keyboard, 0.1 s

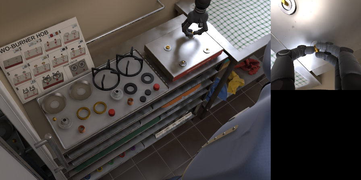R 380 1150 1107, 0 100 0, -100 0 2, 1, tips 0 -14 157, 15 9 159, -15 9 159. Base. Camera 1229, 4 85 53, 100 -4 0

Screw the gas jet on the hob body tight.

> a1 e10 x1
